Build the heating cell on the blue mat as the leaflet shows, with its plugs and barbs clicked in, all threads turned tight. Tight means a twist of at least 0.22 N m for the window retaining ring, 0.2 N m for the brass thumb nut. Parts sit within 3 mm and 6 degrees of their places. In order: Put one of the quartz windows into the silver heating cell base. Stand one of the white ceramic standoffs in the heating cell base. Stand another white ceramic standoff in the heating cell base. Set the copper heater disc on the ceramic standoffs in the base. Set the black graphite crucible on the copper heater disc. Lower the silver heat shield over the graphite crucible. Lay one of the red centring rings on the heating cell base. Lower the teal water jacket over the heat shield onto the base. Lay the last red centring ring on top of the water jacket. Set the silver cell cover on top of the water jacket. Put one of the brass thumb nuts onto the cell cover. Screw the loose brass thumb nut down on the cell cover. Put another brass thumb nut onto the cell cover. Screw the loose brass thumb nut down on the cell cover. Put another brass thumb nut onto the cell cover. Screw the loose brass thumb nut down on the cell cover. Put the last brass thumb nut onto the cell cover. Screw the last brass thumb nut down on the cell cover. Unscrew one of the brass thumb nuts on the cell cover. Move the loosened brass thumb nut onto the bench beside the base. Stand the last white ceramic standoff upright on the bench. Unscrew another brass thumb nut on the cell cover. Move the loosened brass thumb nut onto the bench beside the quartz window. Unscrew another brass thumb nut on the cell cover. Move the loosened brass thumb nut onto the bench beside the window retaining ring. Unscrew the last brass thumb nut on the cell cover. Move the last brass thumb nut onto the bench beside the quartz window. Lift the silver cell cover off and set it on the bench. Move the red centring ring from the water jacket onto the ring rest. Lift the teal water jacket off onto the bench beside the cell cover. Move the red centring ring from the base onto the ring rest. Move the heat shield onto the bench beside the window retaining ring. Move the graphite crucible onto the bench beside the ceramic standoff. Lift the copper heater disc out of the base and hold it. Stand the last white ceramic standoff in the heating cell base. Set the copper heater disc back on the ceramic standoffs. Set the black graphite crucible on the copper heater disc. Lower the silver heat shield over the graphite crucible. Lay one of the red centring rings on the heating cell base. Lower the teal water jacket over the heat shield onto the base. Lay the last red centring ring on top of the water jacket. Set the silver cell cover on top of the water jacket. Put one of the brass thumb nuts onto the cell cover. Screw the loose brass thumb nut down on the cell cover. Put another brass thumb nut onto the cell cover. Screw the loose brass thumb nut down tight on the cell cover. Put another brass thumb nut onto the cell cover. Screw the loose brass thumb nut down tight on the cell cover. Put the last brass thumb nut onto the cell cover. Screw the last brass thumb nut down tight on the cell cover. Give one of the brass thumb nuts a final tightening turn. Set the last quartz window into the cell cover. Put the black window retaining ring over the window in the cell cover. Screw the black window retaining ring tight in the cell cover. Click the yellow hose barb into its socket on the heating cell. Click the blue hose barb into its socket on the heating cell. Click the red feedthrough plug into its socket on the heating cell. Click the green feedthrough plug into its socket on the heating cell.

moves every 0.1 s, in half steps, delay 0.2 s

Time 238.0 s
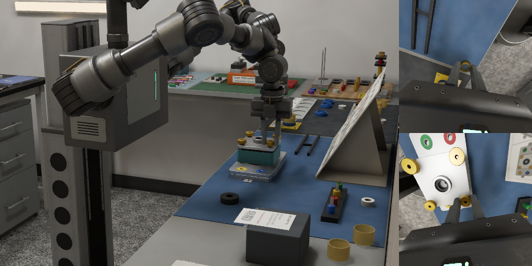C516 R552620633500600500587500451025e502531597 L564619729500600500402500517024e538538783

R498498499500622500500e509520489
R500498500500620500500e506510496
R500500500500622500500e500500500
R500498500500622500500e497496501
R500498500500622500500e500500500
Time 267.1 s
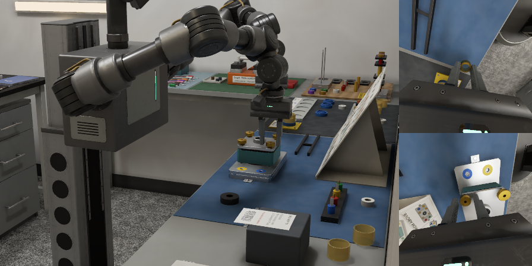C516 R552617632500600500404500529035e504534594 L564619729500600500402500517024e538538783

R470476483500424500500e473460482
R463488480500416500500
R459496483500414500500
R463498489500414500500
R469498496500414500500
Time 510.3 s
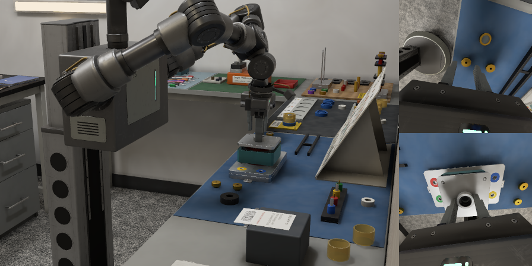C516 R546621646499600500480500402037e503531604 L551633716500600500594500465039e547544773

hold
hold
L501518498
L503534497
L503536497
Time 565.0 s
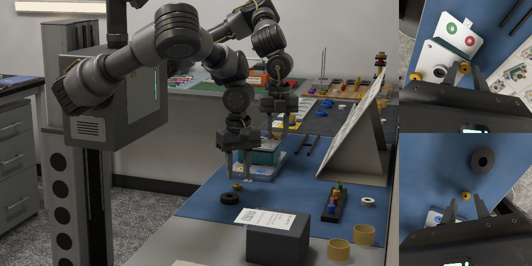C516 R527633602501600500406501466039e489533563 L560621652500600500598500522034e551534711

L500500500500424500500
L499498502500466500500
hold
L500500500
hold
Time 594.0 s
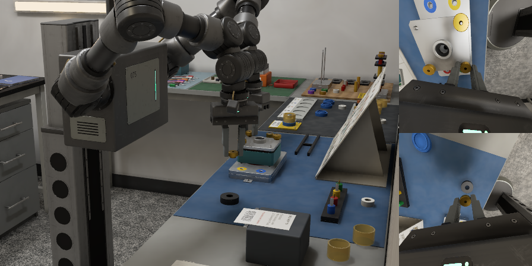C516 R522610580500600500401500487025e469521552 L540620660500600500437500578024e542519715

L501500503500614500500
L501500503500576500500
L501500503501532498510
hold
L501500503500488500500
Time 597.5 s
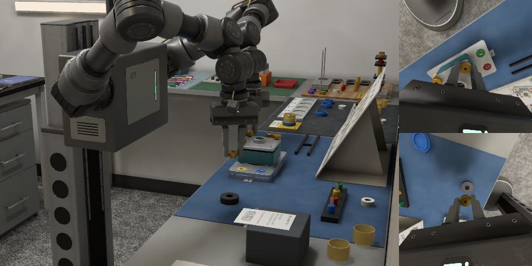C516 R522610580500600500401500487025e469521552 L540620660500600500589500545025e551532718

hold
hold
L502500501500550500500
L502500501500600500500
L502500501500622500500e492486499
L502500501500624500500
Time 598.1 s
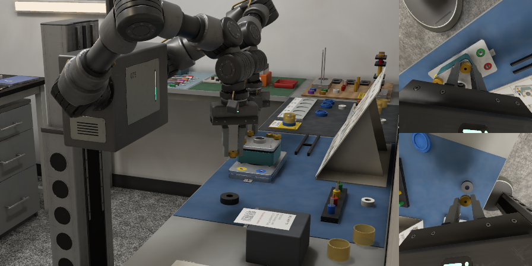C516 R522610580500600500401500487025e469521552 L540620660500600500597500523025e551531718

L502500501501624498500
L502500501501624498500e491486496
L500500500500624500500
L500500500500624500500
L500500500500624500500e490484498
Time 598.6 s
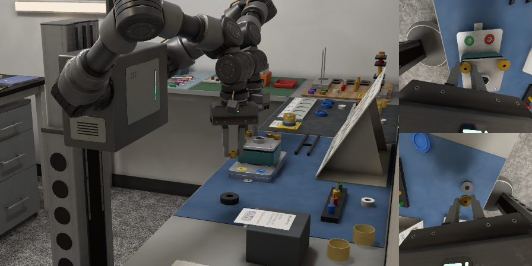C516 R522611580500600500401500487025e469521552 L540620660500600500564500423025e549528717

L499500502500624500500
L501500503500622500500
L501500503500622500500e492486499
L501500503500624500500
L501500503500622500500
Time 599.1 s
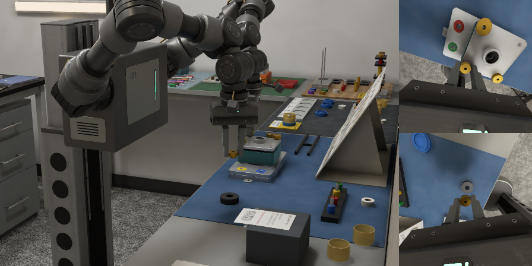C516 R522611580500600500401500487025e469521552 L540620660500600500458500409025e546525716

L501500503500622500500e489486500
L501500503500622500500
L501500503500624500500
L501500503500622500500e488486497
L501500503500624500500
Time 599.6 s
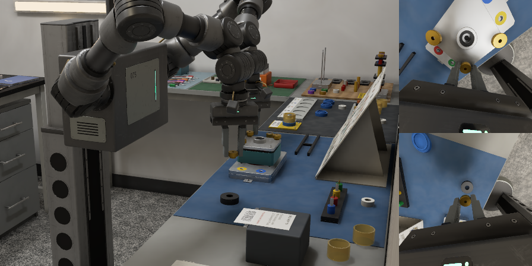C516 R522611580500600500401500487025e469521552 L540620660500600500400500498025e544522716

L501500503501622498500
L501500503501622498500
L501500503500622500500e489486495
L501500503500624500500
L502500501500616500500
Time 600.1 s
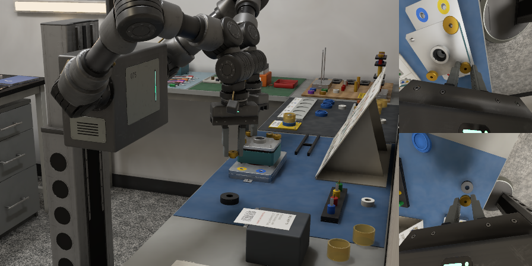C516 R522610580500600500401500487025e469521552 L540620660500600500454500589025e541519715

L502500501501576498500
L502500501501530498510
hold
L502500501500490500500
L502500501500446500500e501502503
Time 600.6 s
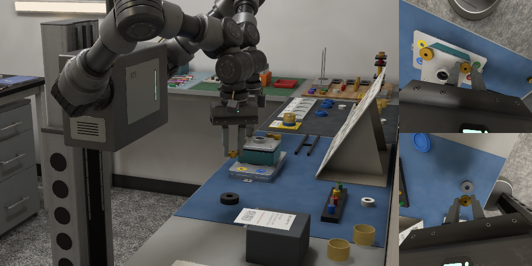C516 R522611580500600500401500487025e469521552 L540620660500600500520500598025e540517714

L500500500500402500500
L500500500500382500500
L500500500500380500500e509508504
L500500500500376500500
L500498500500376500500
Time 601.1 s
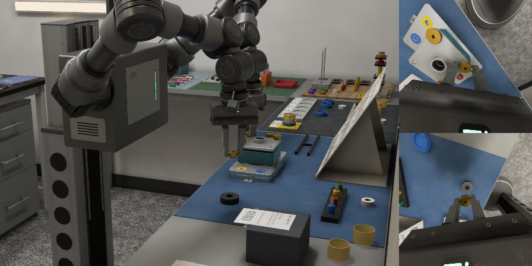C516 R522610580500600500401500487025e469521552 L540620660500600500453500588035e542519715

L499500502500378500500e509510504
L499500502500378500500
L497500501500378500500
L498500499500378500500e509512504
L500500500500378500500
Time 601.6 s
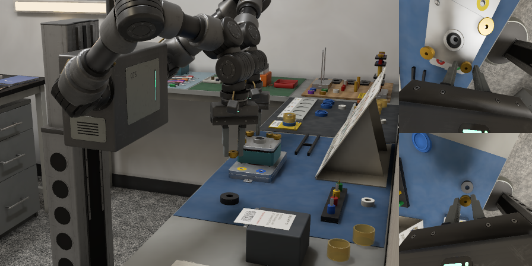C516 R522610580500600500401500487025e469521552 L540620660500600500400500496035e545522716

L500500500500376500500
L500500500500376500500e507510503
L500500500500378500500
L500500500500378500500
L500500500500378500500e507510503
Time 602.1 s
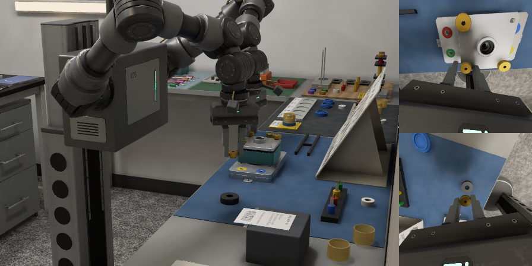C516 R522611580500600500401500487025e469521552 L540620660500600500460500408035e547525717

L500500500500380500500
L498500499500376500500
L499500502500376500500e507510503
L500500500500378500500
L500500500500380500500
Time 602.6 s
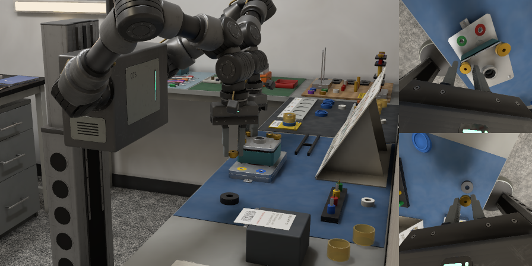C516 R522610580500600500401500487025e469521552 L540620660500600500565500424035e549529718

L500500500500378500500e506512500
L500500500500378500500
L500500500500384500487
L500500500500424500500
L499500502500468500500
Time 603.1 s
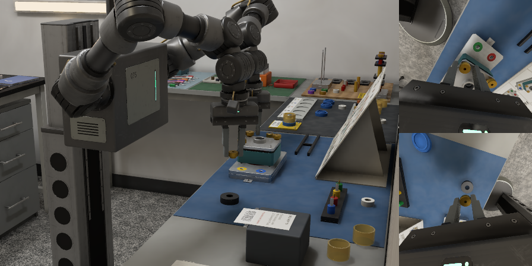C516 R522611580500600500401500487025e469521552 L540620660500600500597500524035e551532718

hold
L502498501500500500495
Le496492500
hold
hold
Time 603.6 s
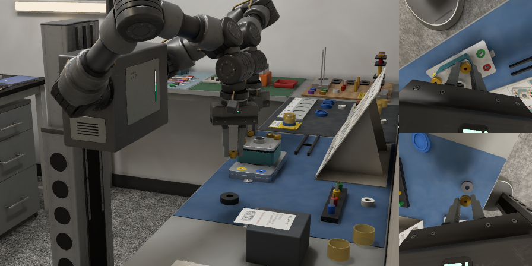C516 R522611580500600500401500487025e469521552 L540620660500600500588500547025e551532718

hold
L502500501500550500500
L502500501500600500500
L502500501500622500500e494486500
L502500501500624500500
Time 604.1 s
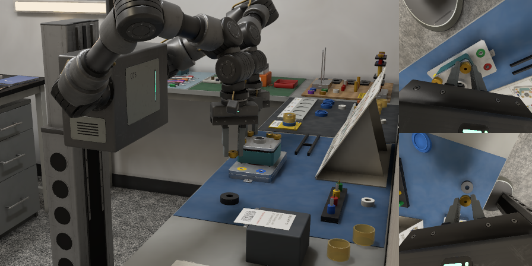C516 R522610580500600500401500487025e469521552 L540620660500600500597500525025e551531718

L502500501500624500500
L502500501500624500500e490486498
L502500501500624500500
L501500503501624498500
L501500503501622498500e491486496
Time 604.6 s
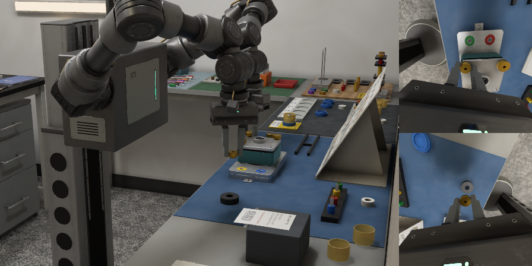C516 R522611580500600500401500487025e469521552 L540620660499600500565500424025e549528717

L501500503500624500500
L501500503500626500500
L501500503500624500500e488484497
L501500503501622498500
L501500503501624498500
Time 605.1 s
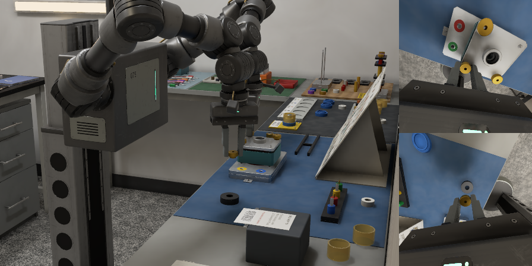C516 R522611580500600500401500487025e469521552 L540620660499600500460500408025e547525717

L501500503500626500500e490486498
L501500503500622500500
L501500503500622500500
L501500503500624500500e489486495
L501500503501624498500
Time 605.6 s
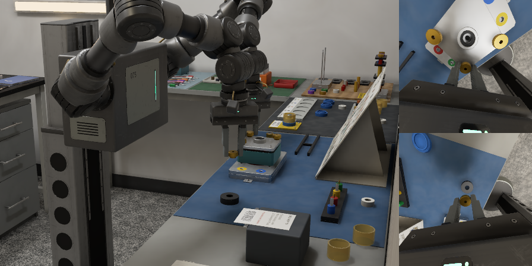C516 R522610580500600500401500487025e469521552 L540620660500600500400500495025e544522716

L501500503501624498500
L501500503500624500500e488488497
L501500503500624500500
L501500503501624498500
L502500501501616498500
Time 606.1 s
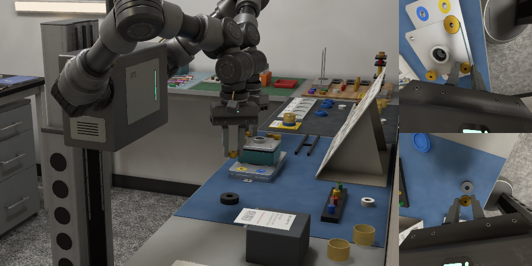C516 R522611580500600500401500487025e469521552 L540621660500600499452500588025e542519715

L502500501500576500500e490490494
L502500501500532500510
hold
L502500501500490500500
L499500502500448500500
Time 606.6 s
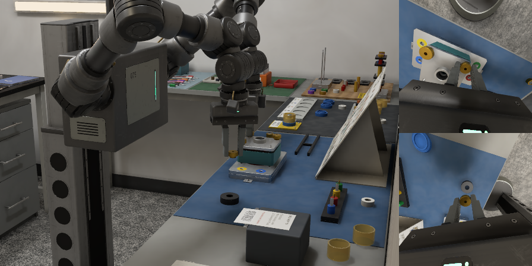C516 R522610580500600500401500487025e469521552 L540621660500600499518501598028e540517714

L499500502500404500500
L500500500500382500500
L500500500500380500500e506508500
L500498500500378500500
L498498499500378500500
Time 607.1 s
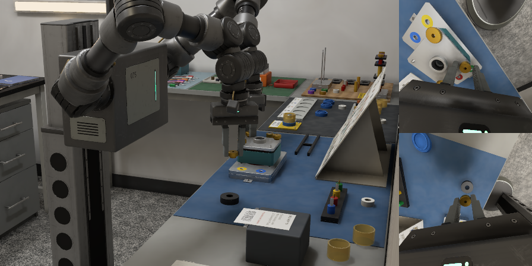C516 R522610580500600500401500487025e469521552 L540621660500600500451501587035e542519715

L500500500500376500500
L500502500500378500500e508510501
L500500500500378500500
L498500499500378500500
L499500502500376500500e509512504
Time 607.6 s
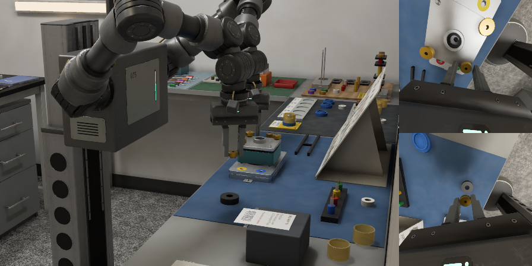C516 R522611580500600500401500487025e469521552 L540621660500600500400500495035e544522716

L499500502500378500500
L500500500500378500500
L500500500500378500500e507510503
L500500500500376500500
L500498500500376500500
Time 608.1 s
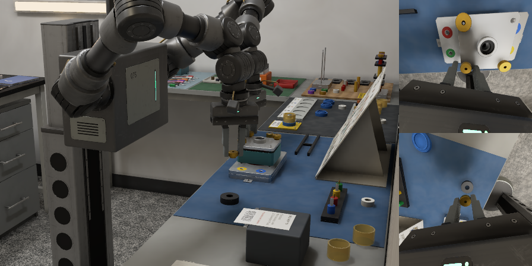C516 R522610580500600500401500487025e469521552 L540621660500600500460500408035e547526717

L500500500500378500500e507510503
L500500500500378500500
L498500499500378500500
L498500499500378500500e508510501
L499500502500378500500
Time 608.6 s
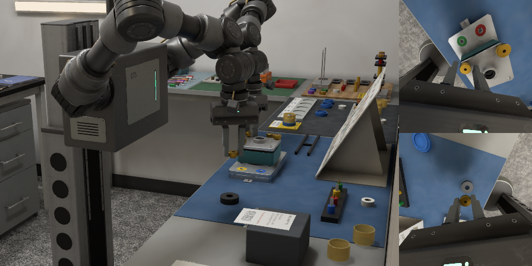C516 R522610580500600500401500487025e469521552 L540620660500600500565500424035e549529718

L500500500500378500500
L500500500500378500500e506510502
L500500500500386500486
L500500500500426500500
L500500500500468500500
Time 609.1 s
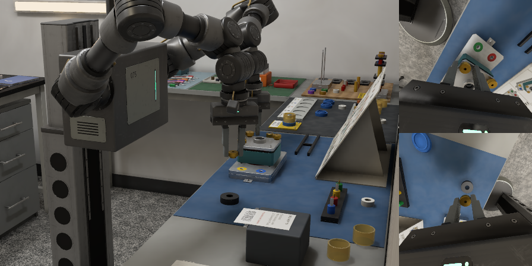C516 R522611580500600500401500487025e469521552 L540621660500600500597500524035e551532718

L500500500500492500500
hold
hold
L502500501500500500495
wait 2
L502500501500548500490
L502500501500594500500e493488501
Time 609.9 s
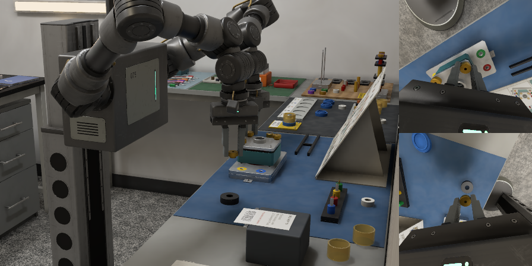C516 R522610580500600500401500487025e469521552 L540621660500600500588500547025e551532718

L502500501500614500500
L502500501500618500500
L502500501500618500500e494486500
L502500501500618500500
L502500501500616500500
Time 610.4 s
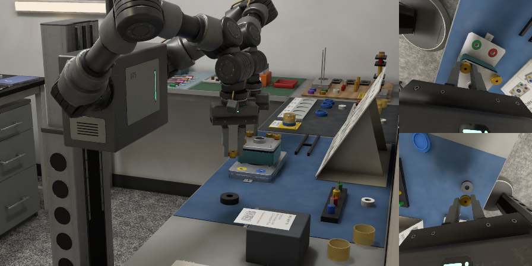C516 R522610580500600500401500487025e469521552 L540621660500600500593500464024e550530717

L501498503500618500500e490486498
L501498503500618500500
L501498503501616498500
L501498503501616498500e489486495
L501498503500618500500
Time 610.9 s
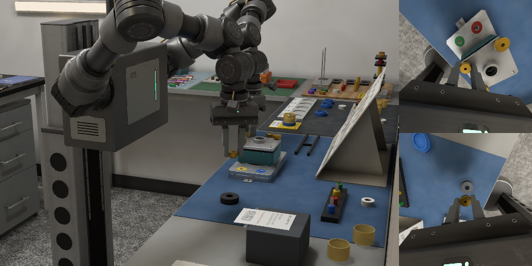C516 R522611580500600500401500487025e469521552 L540621660499600500514500401024e548527717

L501498503500616500500
L501498503500612500500e488484497
L501498503500586500500
L501498503500558500500
L501498503500544500500
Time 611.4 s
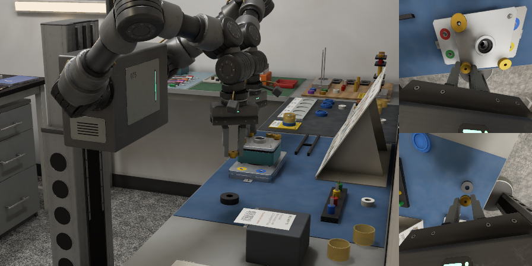C516 R522611580500600500401500487025e469521552 L540621660500600500423500437024e546524716

L501498503500540500500
L501498503500540500500
L501498503500540500500
L501498503500540500500
L501498503500538500500
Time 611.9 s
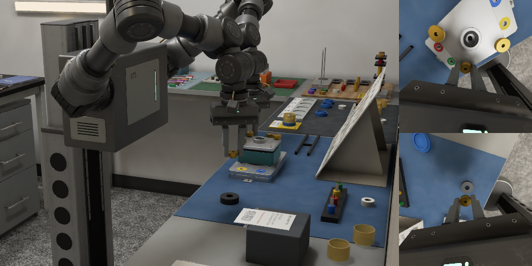C516 R522611580500600500401500487025e469521552 L540621660500600500404500471024e545523716

L501498503500530500500
L501498503500520500500
L501498503500516500500e494490500
L501498503500514500500
L501498503500514500500
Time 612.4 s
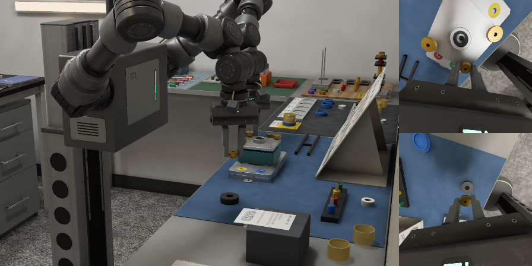C516 R522611580500600500401500487025e469521552 L540621660500600500400500497024e544522716

L501498503500514500500
L501498503501514498500
L501498503501514498500
L501498503500514500500
L501498503500516500500
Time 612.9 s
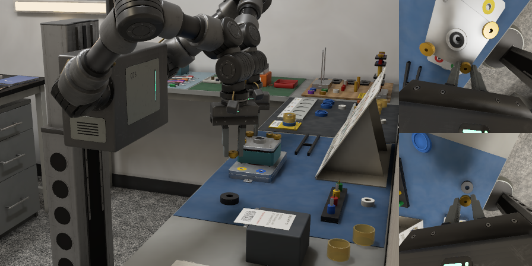C516 R522611580500600500401500487025e469521552 L540621660500600500400500509024e544522716

L501498503500516500500
L501498503501514498500
L501498503501514498500
L501498503500514500500
L501498503500514500500
